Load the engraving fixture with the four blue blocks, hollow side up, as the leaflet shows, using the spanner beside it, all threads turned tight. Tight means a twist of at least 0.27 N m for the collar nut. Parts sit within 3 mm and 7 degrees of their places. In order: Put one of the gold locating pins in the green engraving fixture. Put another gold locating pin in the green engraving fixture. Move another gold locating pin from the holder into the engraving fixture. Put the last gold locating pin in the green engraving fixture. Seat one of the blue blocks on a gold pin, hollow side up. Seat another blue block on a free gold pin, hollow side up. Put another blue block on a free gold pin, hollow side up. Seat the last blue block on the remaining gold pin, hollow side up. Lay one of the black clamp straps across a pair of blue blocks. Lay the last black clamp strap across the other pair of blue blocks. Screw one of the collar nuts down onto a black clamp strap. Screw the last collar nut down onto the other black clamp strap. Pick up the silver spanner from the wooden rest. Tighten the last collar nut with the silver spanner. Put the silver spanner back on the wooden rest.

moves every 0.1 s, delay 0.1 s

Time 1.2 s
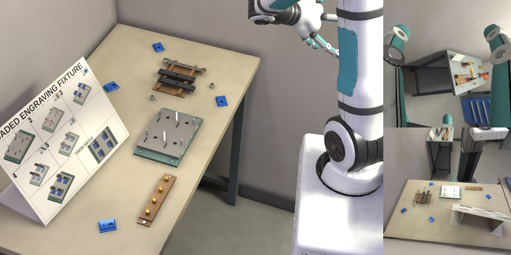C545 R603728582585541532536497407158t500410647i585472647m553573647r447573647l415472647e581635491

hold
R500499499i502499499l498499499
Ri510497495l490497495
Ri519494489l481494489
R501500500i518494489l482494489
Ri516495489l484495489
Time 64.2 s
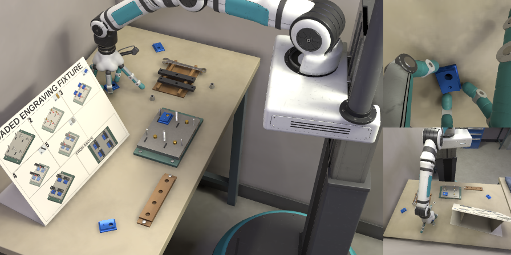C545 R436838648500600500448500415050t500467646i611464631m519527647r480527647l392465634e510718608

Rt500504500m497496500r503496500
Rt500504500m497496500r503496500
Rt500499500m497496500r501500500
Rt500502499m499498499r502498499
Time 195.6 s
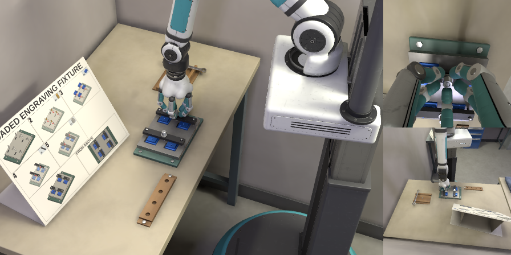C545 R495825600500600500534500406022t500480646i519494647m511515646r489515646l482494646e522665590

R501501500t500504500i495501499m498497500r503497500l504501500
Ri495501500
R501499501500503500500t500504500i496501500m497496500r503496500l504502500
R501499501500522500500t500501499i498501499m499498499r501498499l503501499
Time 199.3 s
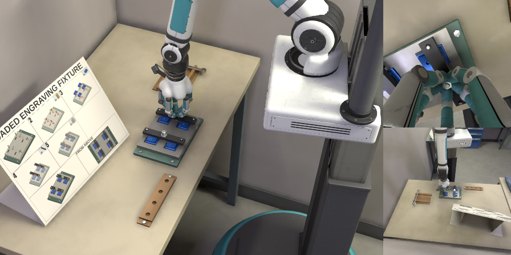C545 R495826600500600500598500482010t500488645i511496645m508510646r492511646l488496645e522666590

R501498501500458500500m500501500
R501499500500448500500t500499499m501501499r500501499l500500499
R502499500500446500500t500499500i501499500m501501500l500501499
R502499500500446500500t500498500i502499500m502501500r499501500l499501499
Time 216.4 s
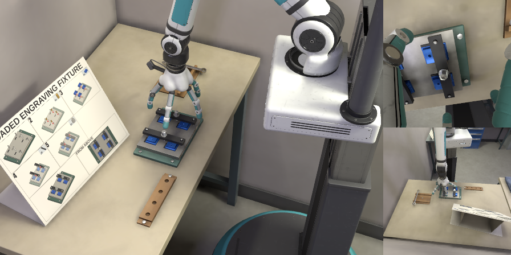C545 R495820603500600500600500506152t500418647i613464629m549568647r450569647l387463629e526661590

R503503532500486501500t500507499m494492499r506492499
R503503533500486500500t500505500m494491500r505492500
R503503532500486500500t500505500m494491500r506492500
R503502531500486500500t500505500m493491500r506491500
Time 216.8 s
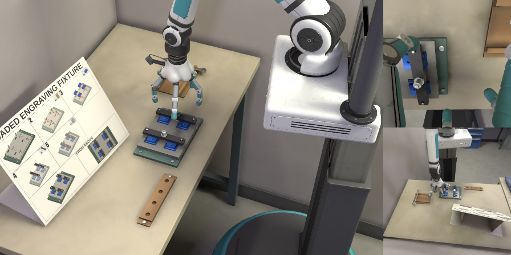C545 R496822616500600500597500526129t500427647i613464629m542558647r457558647l387463629e527663597

R503502532501486500500t500507500m493491500r507491500
R503503532501485500500t500507500m493491500r507491500
R503503531500485500500t500508500m493490500r507491500
R503502531500486500500t500508500m493490500r507491500
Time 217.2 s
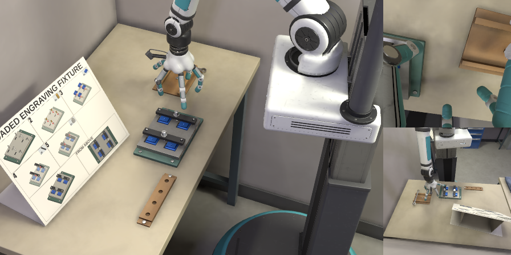C545 R496823630500600500588500547106t500435647i613464629m534547647r465548647l387463629e529666605

R503503532500486500500t500508500m493490500r507491500
R502503532501486501500t500508500m493490497r507490498
R503503531501486501500t500508500m493490493r507490494
R503503531500485500500t500509500m493491489r507490490
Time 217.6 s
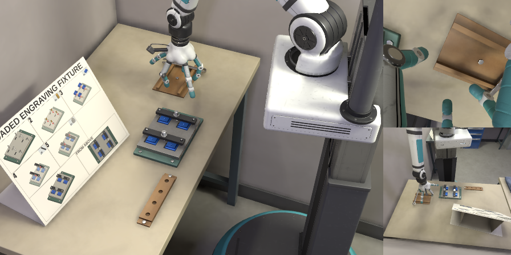C545 R497825644499600500577500564080t500445647i613464629m526535645r474537646l387463629e532670613

R503502531500485500500t500510500m494492489r506491489
R503502531501486500500t500511495m494492492r506492491
R503502531501486500500t500512491m494492496r506492495
R503503531500486500500t500511489m494491499r506491498
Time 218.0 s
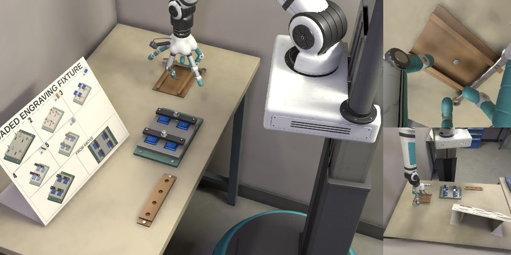C545 R498826657500600500561500580053t500458644i613464629m518525633r482525634l387463629e534675620

R503503531500486500500t500510490m497496499r503495499
R503503530501486500500t500510494m497496500r503496500
R502504526501488500500t500509497r502497500
R501507518500491500500t500507499r502498500
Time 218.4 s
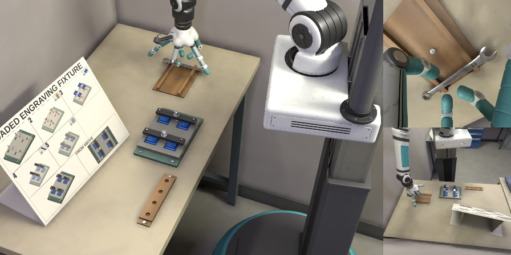C545 R499828671500600500543500590034t500471633i613464629m513518633r486519633l387463629e536680626

R501509510500495500500t500505500
R501507504t500502500
R501505500t500503499i499500502m499498499r501498499l501500501
R501501499501500501500t500501500i501500500m500500499r500499500
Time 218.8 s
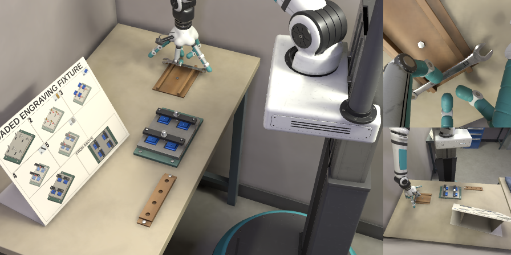C545 R500831675500600500537500593027t500477632i613464629m512517633r488517633l387463629e537685629

Ri500500501m499499499r501499499
Rt500501500m500501500r500501500
R500499499t500501500
Rm501501501l500500499
Ri501500499
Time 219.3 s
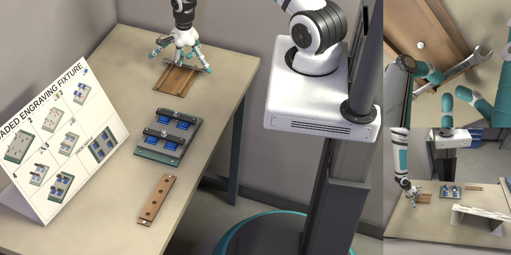C545 R500832675499600500537500593026t500479632i612464630m512517632r488517632l388463630e537686629

R500499498l499500499
Rl496499496
Rl496499496
hold
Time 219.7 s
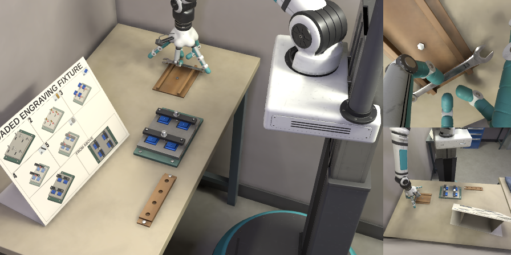C545 R499832675499600500537500593026t500479632i613464629m512517633r488517632l390464631e536686629

Rl497499497
R501499499l498499498
R501502498
R502505498499500499500l497499497
R501507499
R501508499
R501508499
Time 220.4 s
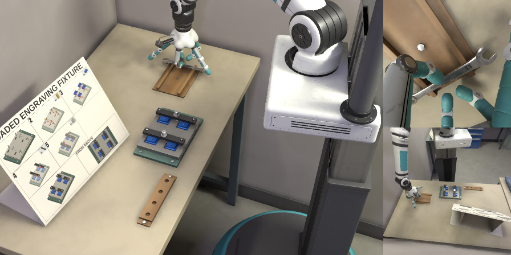C545 R499834675500600499537501593026t500479632i613464629m512517633r488517632l389464631e536688629

R501506499
R501503499
hold
hold
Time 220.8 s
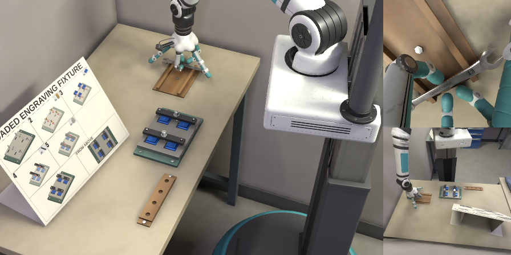C545 R500837674500600499537501593026t500479632i613464629m512517633r488517632l389464631e535690630

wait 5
Rt500503500m498497500r502497500l499499499
Rt500504500m497496500r502496500
Rt500504500m497496500r503496500
Rt500504500m497496500r503496500l499500499
Rt500504500m497496500r503496500
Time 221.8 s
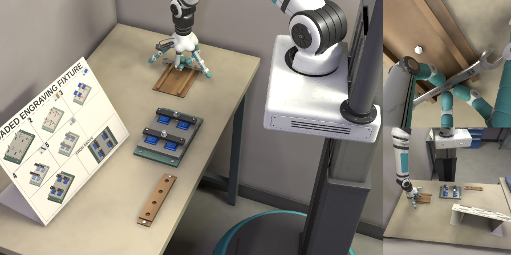C545 R500837674500600499537501593018t500483632i613464629m510514633r490514633l388463630e535690630

Rt500504501m497496500r503496500
Rt500504501m497495500r503496500
Rt500501499m499499499r500499499
R502500499t500504496i497501503m498497497r501497497l500500499
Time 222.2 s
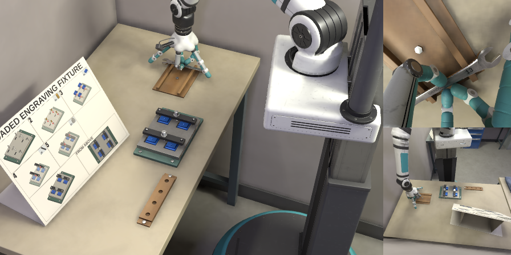C545 R500837674500600499537501593011t500486634i613464629m508511634r493511634l389464631e535690630

Rt500506493i494502505m497495494r503495495l503501503
Rt500505495m498496496r502497497l506502505
Rt500505496i494502505l506502505
Ri494502505l506502505
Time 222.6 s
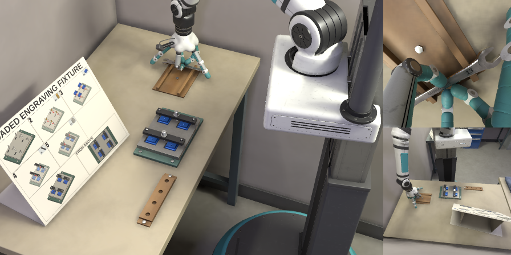C545 R500837674500600499537501593011t500485633i608465633m508511633r493511633l393465634e535690630

Ri494502505l506502504
Ri494502504r501496498l504501503
Ri493502504
Ri493502504l499500499
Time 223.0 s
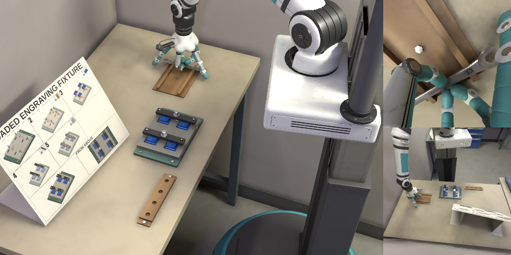C545 R500837674500600499537501593011t500485633i601468639m508511633r493511632l402468641e535690630

Ri502499498l498499498
Rl498499498
hold
Ri505498496l498500498
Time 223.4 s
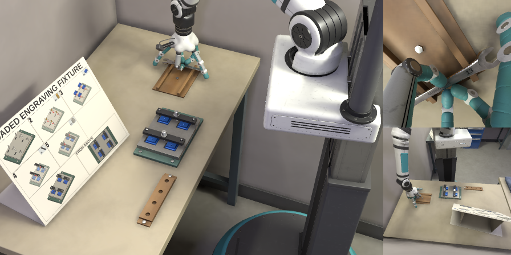C545 R500837674500600499537501593011t500485633i600468639m508511633r493511632l400467639e535690630

Ri505498496l498500498
Ri505498496
Ri505498496l497499497
hold
